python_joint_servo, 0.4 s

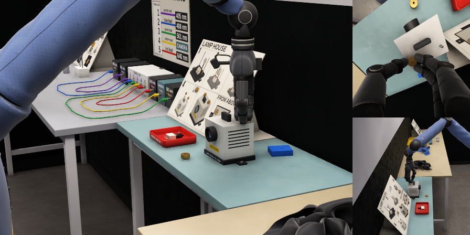R joints 134 10 -126 90 -64 43 103, 800 8 129, 0 0 -100, 45 89 0, 12, tips 0 -19 176, 15 15 177, -15 17 177. Torso joints 449. Base. Camera 170 -1401 525, 29 92 -25, 95 -31 -3
arm.servo_j([2.338, 0.181, -2.197, 1.570, -1.116, 0.743, 1.793])
arm.gripper.move(0.012)
arm.move_thumb(0.000, -0.019, 0.176)
arm.move_index(0.015, 0.015, 0.177)
arm.move_middle(-0.015, 0.017, 0.177)
torso.move(0.449)
base.move(0.000, 0.000, 0.000)

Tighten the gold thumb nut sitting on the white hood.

arm.servo_j([2.299, 0.204, -2.128, 1.559, -1.197, 0.704, 2.237])
arm.gripper.move(0.000)
arm.move_thumb(0.000, -0.001, 0.168)
arm.move_index(0.015, 0.004, 0.173)
arm.move_middle(-0.015, 0.003, 0.172)
torso.move(0.448)
